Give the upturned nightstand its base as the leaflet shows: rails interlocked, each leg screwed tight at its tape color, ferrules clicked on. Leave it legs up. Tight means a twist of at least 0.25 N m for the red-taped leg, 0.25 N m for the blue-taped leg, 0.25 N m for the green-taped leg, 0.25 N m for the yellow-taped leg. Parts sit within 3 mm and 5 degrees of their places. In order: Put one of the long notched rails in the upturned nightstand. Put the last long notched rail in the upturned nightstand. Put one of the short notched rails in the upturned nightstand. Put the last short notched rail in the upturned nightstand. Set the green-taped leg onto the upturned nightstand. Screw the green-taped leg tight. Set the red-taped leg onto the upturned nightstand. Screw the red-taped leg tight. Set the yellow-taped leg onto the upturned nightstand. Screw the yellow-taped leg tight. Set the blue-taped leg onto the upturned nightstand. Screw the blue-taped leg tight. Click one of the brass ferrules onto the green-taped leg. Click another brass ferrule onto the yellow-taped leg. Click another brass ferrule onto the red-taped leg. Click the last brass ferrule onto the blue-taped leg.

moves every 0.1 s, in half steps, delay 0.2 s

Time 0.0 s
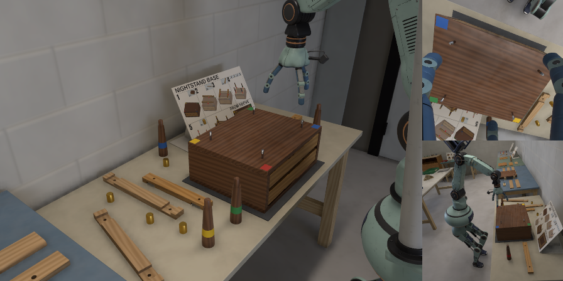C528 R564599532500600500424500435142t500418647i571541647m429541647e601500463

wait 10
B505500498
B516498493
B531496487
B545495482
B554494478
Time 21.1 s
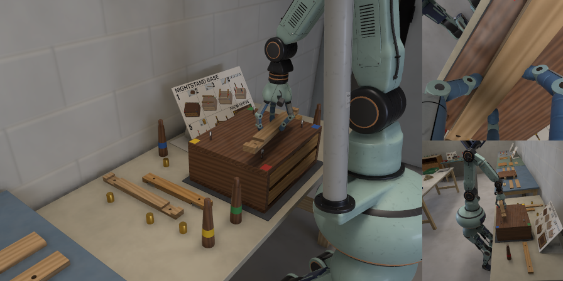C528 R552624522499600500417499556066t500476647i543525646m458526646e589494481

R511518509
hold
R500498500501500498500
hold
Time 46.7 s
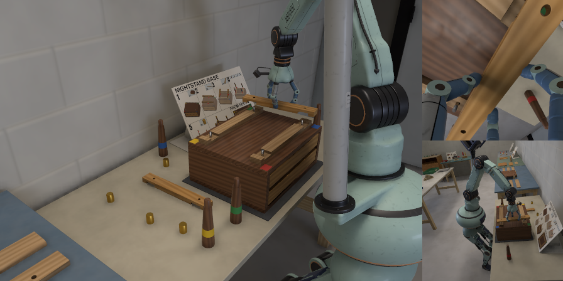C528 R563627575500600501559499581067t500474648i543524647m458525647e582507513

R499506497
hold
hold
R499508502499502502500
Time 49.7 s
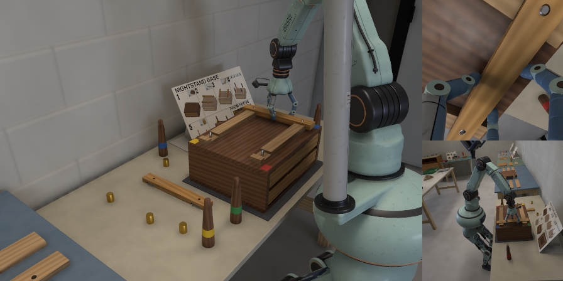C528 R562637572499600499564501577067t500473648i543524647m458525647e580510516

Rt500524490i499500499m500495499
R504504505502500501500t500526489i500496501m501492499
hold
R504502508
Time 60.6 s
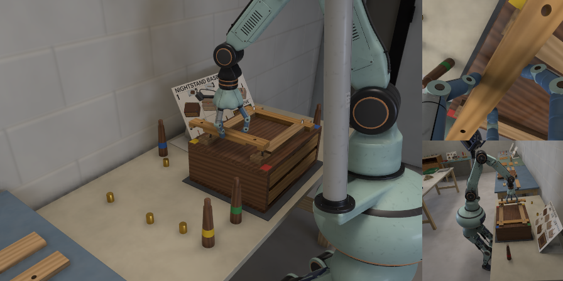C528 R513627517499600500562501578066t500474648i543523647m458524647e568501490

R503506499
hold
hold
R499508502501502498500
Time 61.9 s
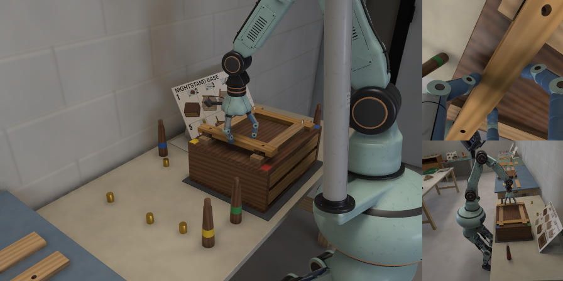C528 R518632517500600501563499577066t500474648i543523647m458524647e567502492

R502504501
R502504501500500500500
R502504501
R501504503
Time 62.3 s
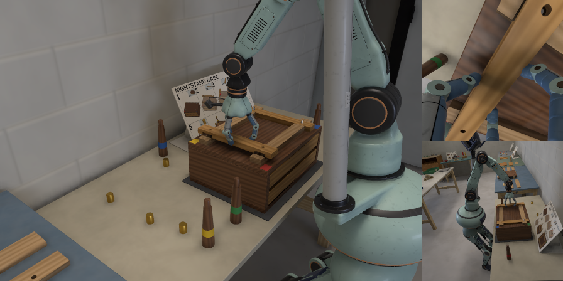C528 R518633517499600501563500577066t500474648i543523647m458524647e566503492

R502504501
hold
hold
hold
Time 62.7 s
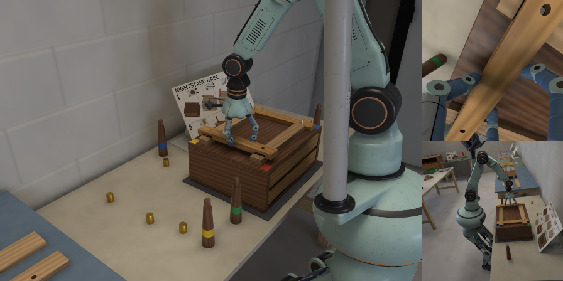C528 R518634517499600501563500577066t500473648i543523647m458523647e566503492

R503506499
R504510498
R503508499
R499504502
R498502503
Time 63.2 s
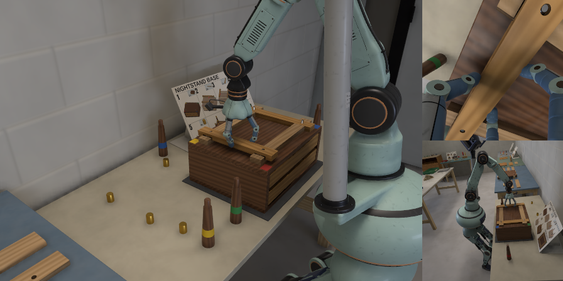C528 R519636517499600501563500577066t500473648i543523647m458523647e565503493

R498502503
R498502503
R497504505
R498506503
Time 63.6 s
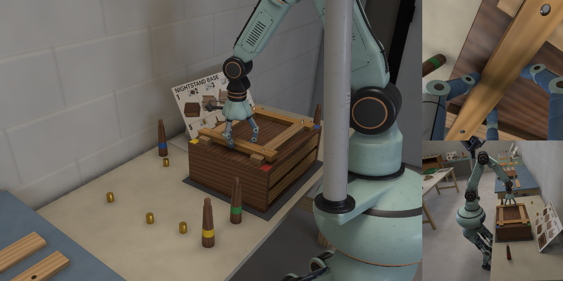C528 R518636517500600501563500577066t500473648i543522647m458523647e564504493

R499506502
hold
R499502502
hold
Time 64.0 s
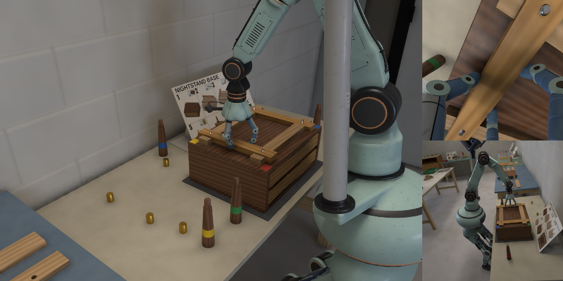C528 R518637518500600501563500577066t500473648i543522647m458523647e564504494

hold
R499504502
R499510502
hold
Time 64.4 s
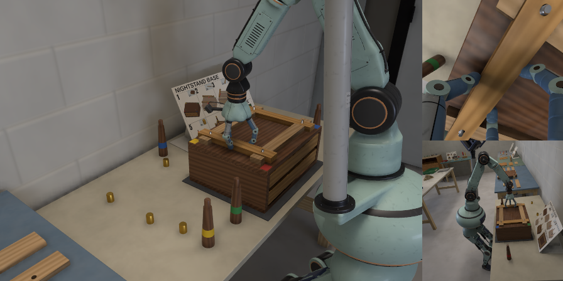C528 R518637518500600501563500577066t500473648i543522647m458523647e563504494

hold
hold
Rt500491500i510506500m490506500
Rt500477499i521512498m479512498
Rt500479498i523513497m477513497
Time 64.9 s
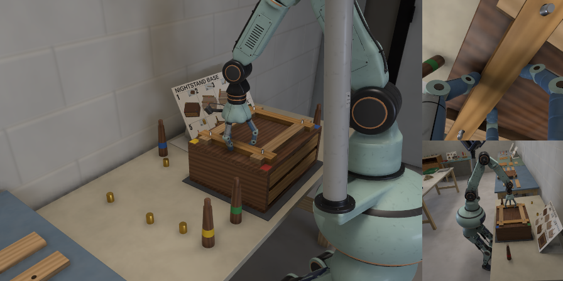C528 R518639518499600501563500577066t500473648i542522647m458523647e563505494

R500502500t500477497i521513496m479512496
Rt500494499i505504499m495504499
Rt500502500i496500501m503499501
Rt500507501i492497502m507497502
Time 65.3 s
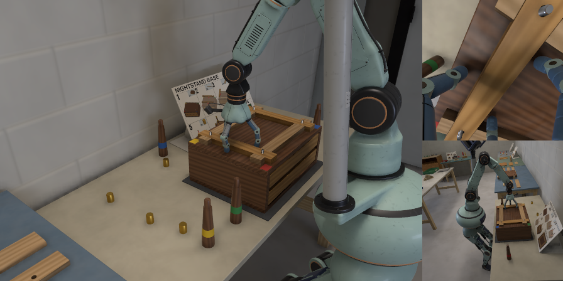C528 R518639518499600501563500577113t500451646i564535645m437535645e562505495

Rt500506500
Rt500503500
hold
Ri499500500
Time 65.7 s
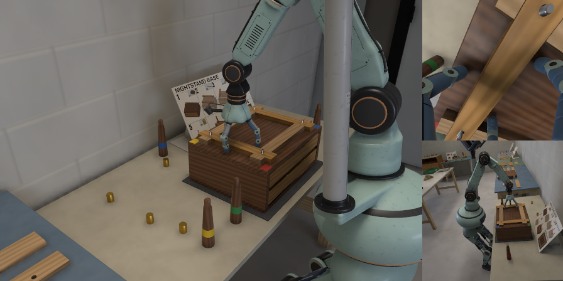C528 R518639518499600501563500577107t500453646i560534646m440534646e562505495

hold
R500496500t500491500i494497500m505497500
R500480500t500499500i489494500m510494500
R499464494500494500500i489494500m510494500
R497460472500468500500t500503500i489494500m510494500
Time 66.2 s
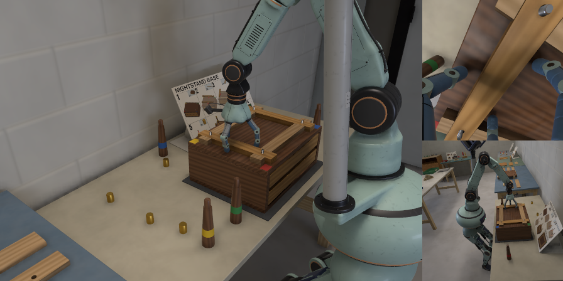C528 R518638518500600501563500577104t500451647i556533646m443533647e563505494

R498468446500438500500t500502500i489494500m510494500
R496484430498420499500i489494500m511494500
R495496422498412499500t500507500i490494500m511494500
R495502417498408499500t500511500i490494500m511494500
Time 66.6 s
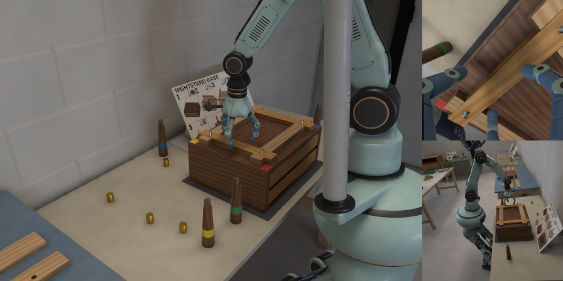C528 R518631510499600501536499593083t500453646i543525646m456525647e568501489

R497504418498408499500t500512500i490494500m510494500
R496504420498408499500t500503499i495497499m505497499
R496504420498408499500t500515496i480488493m521488493
R495502422498410499500t500504499i495497499m506497499
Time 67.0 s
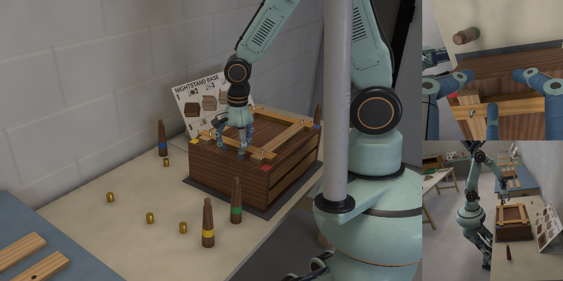C528 R517631492500600501468499595057t500464647i531518646m468519647e569499484

R497506426497416501500t500517495i481489492m520489492
R497516447497442501500t500496502i507504503m493504503
R499526473497470501500
R498520492500488500500
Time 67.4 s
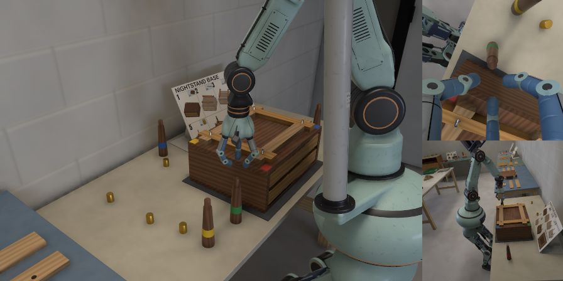C528 R516632476500600501418499557027t500476643i517510642m482510642e567499479

Ri506503502
R500500500i502501501
hold
R500504500
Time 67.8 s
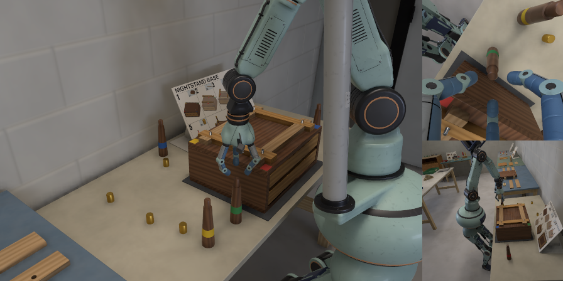C528 R516636474500600501413499550048t500468646i528516646m472516646e563500478

R500522500497502501500
R500546500
R500568500
R500584500
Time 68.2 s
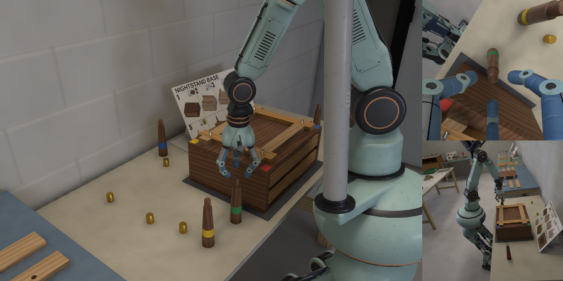C528 R516639474499600500414500550049t500468646i528516647m472516646e562501478

R500582500
R500574500
R501558498499500502500
R501538498
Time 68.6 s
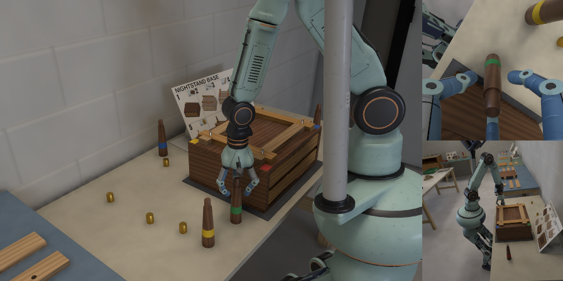C528 R516656474500600500414500551049t500468646i528516647m472516646e547510480

R500518500
R500504500
hold
hold
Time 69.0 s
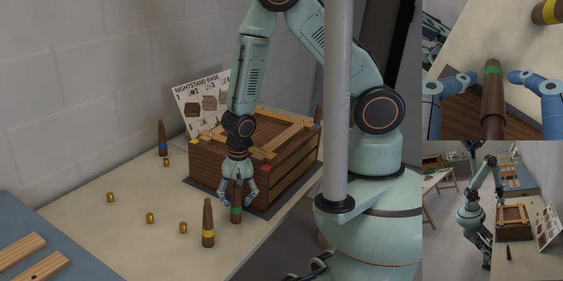C528 R516663474499600499414500551049t500468646i528516647m472516646e539517481

Rt500504500i496498500m504498500
hold
Rt500504500i496498500
Rt500504500i496498500m504498500
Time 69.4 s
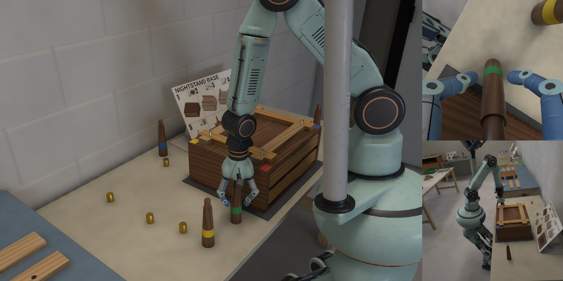C528 R516663474499600499414500551045t500469646i527515647m473515646e539517481

Rt500504500i496498500m503498500
Rt500504500i496498500m503498500
Rt500504500i496497500m503498500
Rt500504500i496497500m503498500
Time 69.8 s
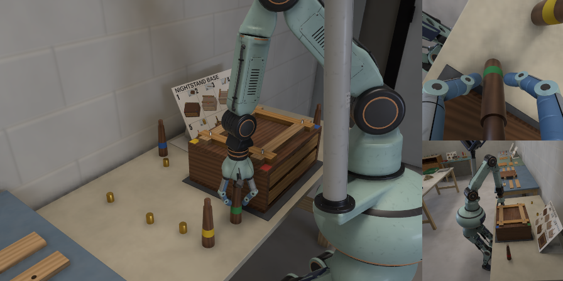C528 R516663474499600499414500551035t500475646i522513647m478513646e539517481

Rt500504500i496497500m503498500
Rt500504500i495498500m504498500
Rt500499500i499499499m501500500
Rt500506497i490494495m509495496
Rt500514493i481489489m518489490
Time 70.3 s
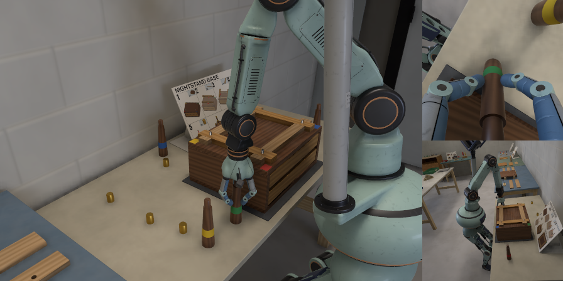C528 R516663474499600499414500551028t500479647i519511647m480511647e539517481

Rt500519491i476487485m523486486
hold
Rt500512494i484491491m516491491
Rt500512495i485491492m516491492
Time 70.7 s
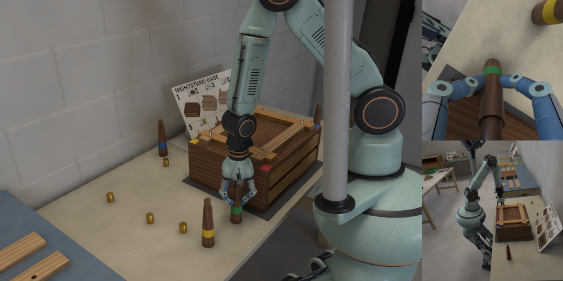C528 R516663474499600499414500551024t500480646i517509646m482510646e539517481

hold
hold
R499478502
R499452502
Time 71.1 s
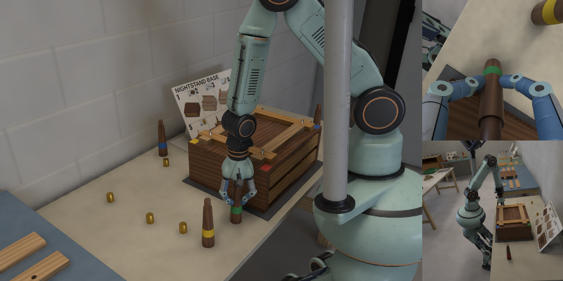C528 R516663474499600499414500551024t500480646i517509646m482510646e539517481

R502426501
R501412498t500513494i483491491m517490491
R501422498t500515493i481490489m519489489
R500444500t500517491i479488487m521487487
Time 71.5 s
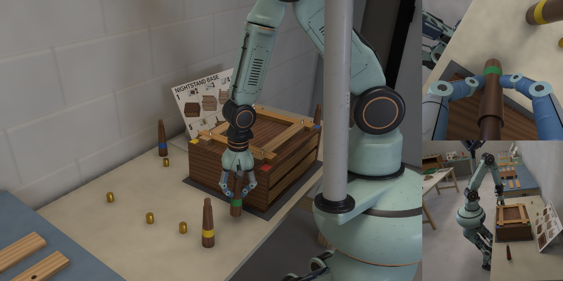C528 R516654474499600499414499551024t500480646i517509646m482511646e547510480

R499472502t500518491i478488486m522487486
hold
Ri478488487
hold
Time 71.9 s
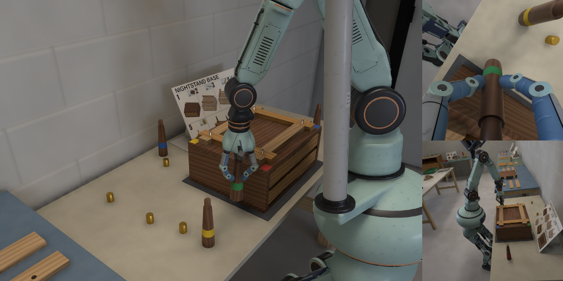C528 R517641474499600499414499550024t500480646i517509646m482510646e559503479

R500494500
R500476500
R500454500
R501426503500498500500
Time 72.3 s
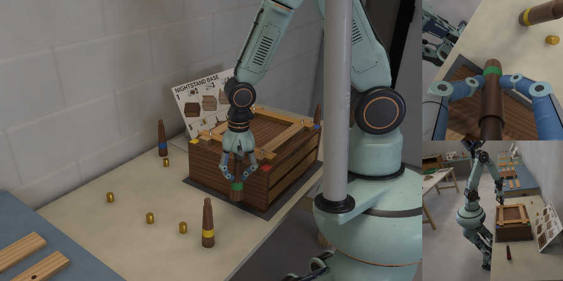C528 R516641474499600499414500551024t500480646i516509646m482510646e559502479

R502404508500494500500
R507400529501484498500
R513410552501470498500
R518436577499456497500
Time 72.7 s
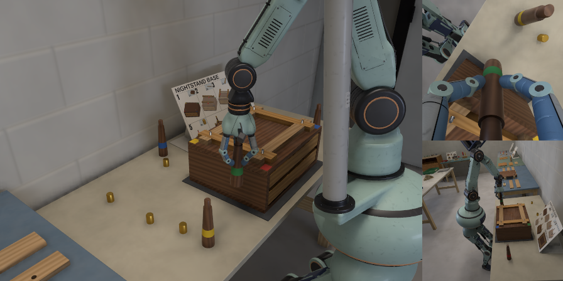C528 R516626475499600499413499549024t500480646i516509646m482510646e573497478

R520460595499444497500
R522480604501440498500
R523492609503436499500
R526498612503436499500
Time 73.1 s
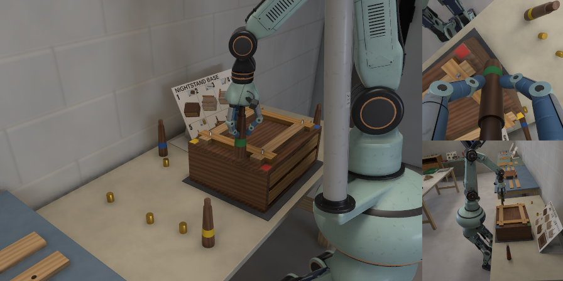C528 R520611490500600499402500521024t500480646i516509646m482510646e586494478

R525498610501436498500
R526498609501436498500
R526500612503436499500
R526500612503436499500
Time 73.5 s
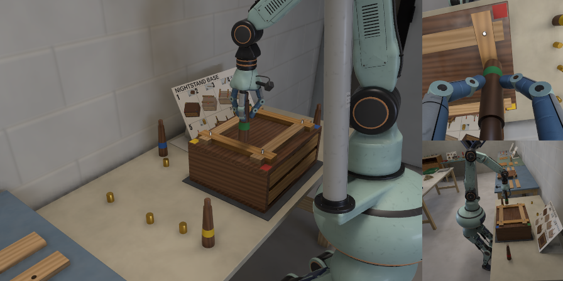C528 R525610513500600499403499474024t500480646i516509646m482510646e585494481

R526498612503436499500
R526498612503436499500
R525500610503436499500
R525500610503436499500
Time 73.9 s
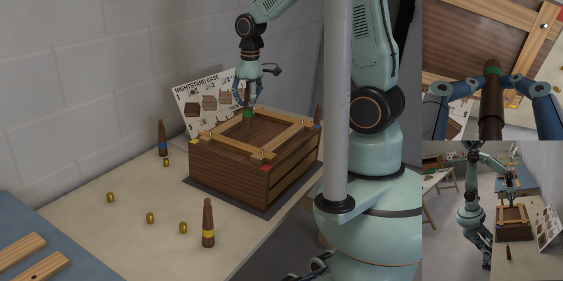C528 R530609537500600499426499433024t500480646i516509646m482510646e581497488

R526500612503434499500
R528500610503436499500
R528500610503436499500
R526500609503438499500
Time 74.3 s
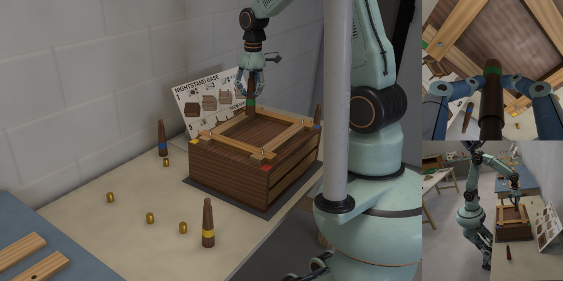C528 R535608560500600500465500406024t500480646i516509646m482510646e577501499

R523502602503442499500
R517516572503458499500
R511526541503476499500
R506520516501490498500
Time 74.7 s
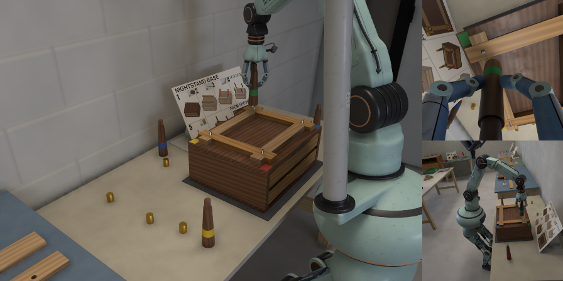C528 R540608583500600500510500401024t500480646i516509646m482510646e575509512

R501508506
hold
Ri479487487m522486486
R501500498502500501500
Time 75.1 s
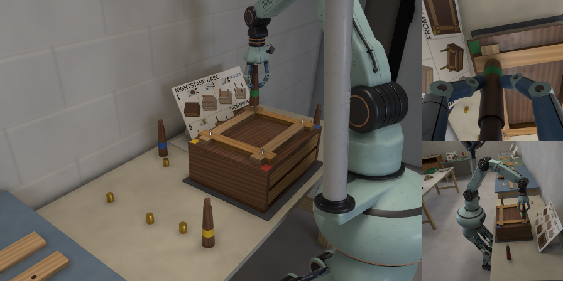C528 R541612588500600501521501402024t500480646i516509646m482510646e574512517

R501506498503500502500
R503514499
R503516499502500501500
R501514498
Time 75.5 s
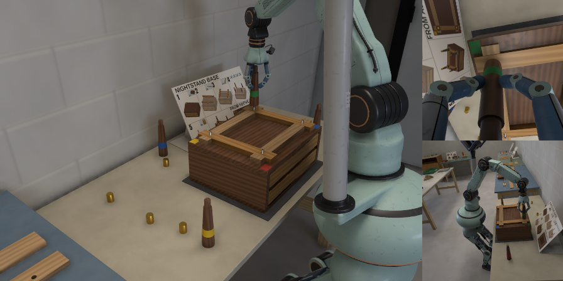C528 R541612588500600502521502402024t500480646i517509646m482510646e574512516

R500512500
R500510500
R500506500
hold
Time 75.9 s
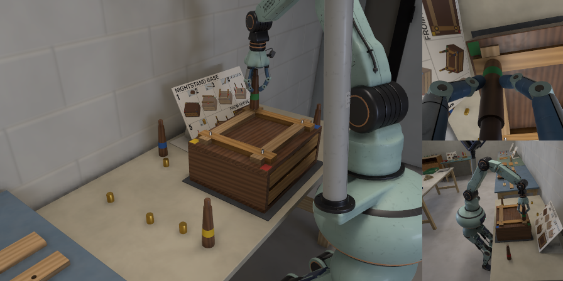C528 R542616588499600503521503402024t500480646i517509646m482510646e574512517

hold
R500502500500512500500t500527484i469482477m531480476
R500502500500528500500t500533478i462478467m538477466
R498504499499564502500t500533477i461478466m538476465
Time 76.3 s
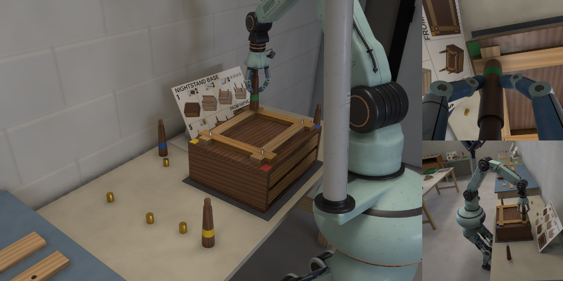C528 R542616588499600503520503402024t500480646i517509646m482510645e574512517

R498502499499600502500
R499502497500618500500
R498502499500620500500
R498502499500618500500
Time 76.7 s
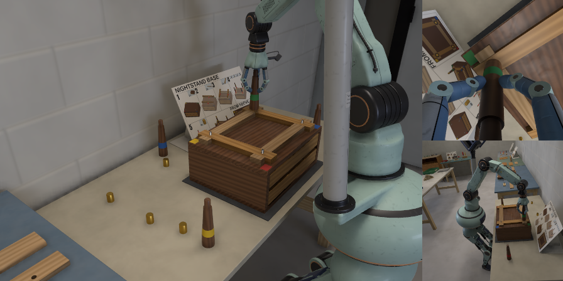C528 R542616588500600503465502406023t500481645i516509645m483511645e574512517

R498502499500618500500
R498502499500620500500
R498502499500622500500
R497502501500620500500
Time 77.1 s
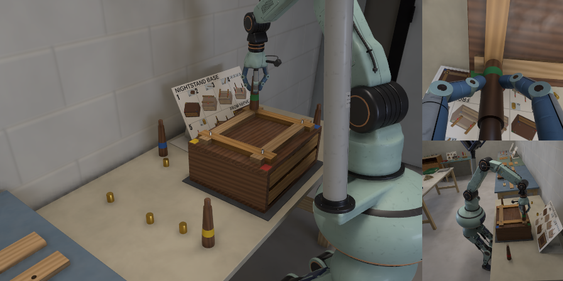C528 R541616588502600502405502468023t500481645i516509645m482510645e573513517

R497502501499618502500
R499502502502620501500
R499502502500618500500
R499502502500620500500
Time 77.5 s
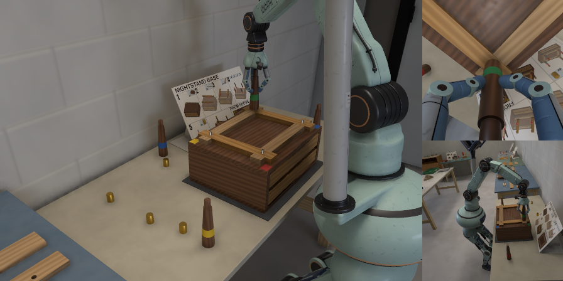C528 R541616588501600500415501553023t500481645i516509645m482510645e573514518

R499502502500618500500
R500502500500620500500
R500502500500618500500
R502502501500618500500
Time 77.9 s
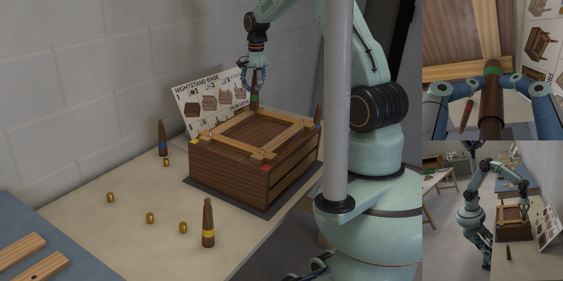C528 R541616588500600499488501599023t500481645i516509645m482511645e573514519

R502502501500618500500
R502502501500620500500
R500502500500620500500i461479466m537474465
R500502500500620500500
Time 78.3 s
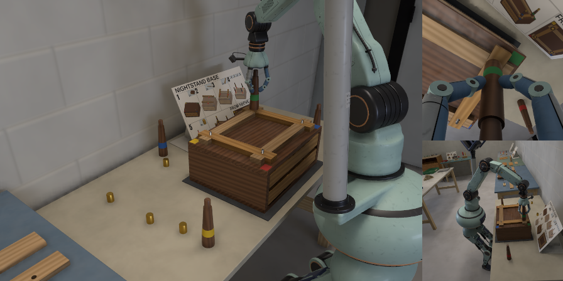C528 R541616588499600499570502572023t500481645i516509645m483511645e574514519

R501502498500620500500
R501502498500618500500
R501502498500620500500
R501502498500620500500
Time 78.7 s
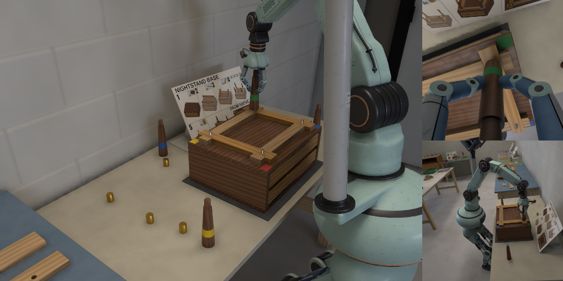C528 R541616588498600500600502491023t500481645i516509645m482510645e574513518

R501502498500610500500
R499502497500570500500
R498502499500526500500
hold
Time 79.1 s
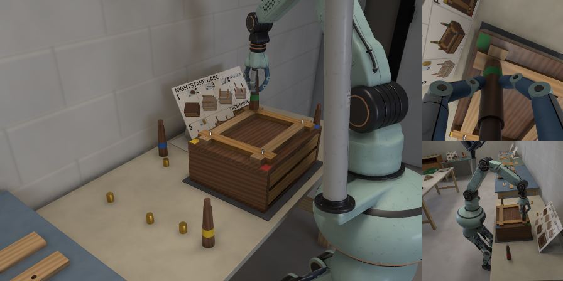C528 R542616588498600502562503421023t500481645i516509645m482510645e574513517

hold
R500502500500496500500t500526485i469483477m531480476
R500502500500494500500t500509496i488493494m512492494
R498502499500490500500t500499500i501500500m499500500
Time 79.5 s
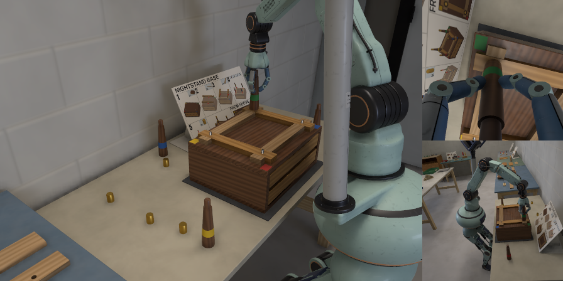C528 R542616588498600502557502418023t500481645i516509645m482510645e574513517

R498502499500478500500t500497500i503501500m498501500
R498504499500438500500t500496500i504502500m497503500
R497502501500400500500t500494500i507504500m495504500
R497500501500382500500t500493501i508505501m496503501
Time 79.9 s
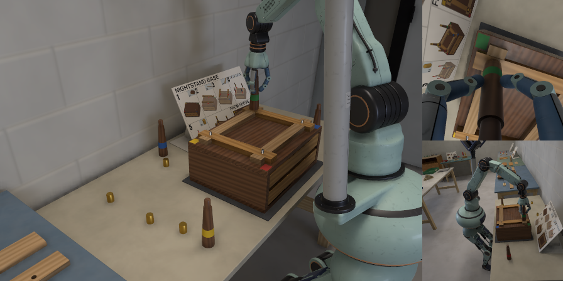C528 R542616588498600502568502427028t500477645i518510646m480511646e574513517

R498500499501380498500t500496501i505503501
R498500499501380498500
R498498499499380497500
R500500500499380497500
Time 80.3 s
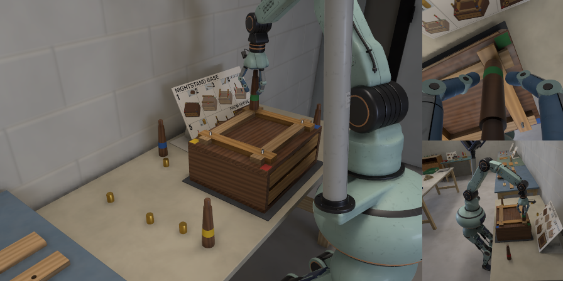C528 R541617588499600501600501504041t500471646i525515647m476514646e574513518

R501500498500380500500
R501500498500378500500
R501500498500378500500
R500500500500378500500
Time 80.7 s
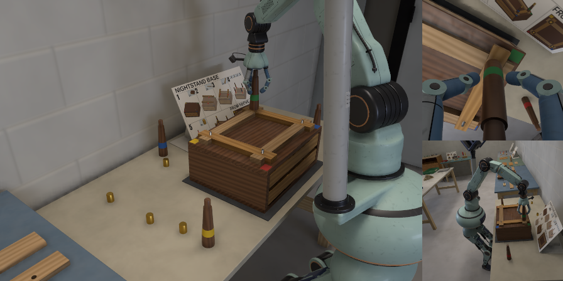C528 R541617588500600501559500580041t500471646i525515647m476514646e574513518

R502500501500380500500
R502500501500380500500
R500500500500380500500
R500500500500378500500
